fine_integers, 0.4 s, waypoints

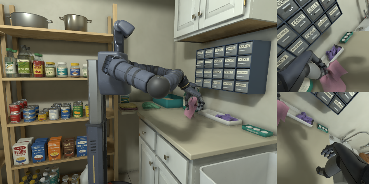R 527 -129 1068, 0 0 -100, 100 7 0, 43, tips 15 18 124, 21 76 125, 4 76 125, -13 76 122, -28 78 109. L 605 167 1092, 25 1 -97, -97 -6 -25, 0, tips 15 -36 125, 21 -49 125, 4 -51 126, -13 -47 121, -28 -49 109. Base. Camera 288 -1078 1286, -9 99 -13, 100 10 1
52717,-12891,106757,-21467,-22928,38,4293,1490,1785,12435,2110,7553,12524,407,7603,12508,-1277,7604,12191,-2773,7781,10906,60483,16715,109213,-21493,20177,-2567,0,1523,-3566,12549,2118,-4923,12522,449,-5070,12616,-1286,-4683,12119,-2791,-4941,10924,0,0,0

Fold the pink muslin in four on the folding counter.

52711,-12876,106759,-21467,-22928,39,4312,1499,1768,12435,2105,7607,12519,410,7609,12505,-1273,7610,12188,-2773,7798,10905,58846,15960,110101,-20400,21750,-2385,0,1706,-5567,11785,2041,-3844,12071,477,-4446,12290,-1283,-4667,12111,-2787,-4992,10921,-4,0,-1
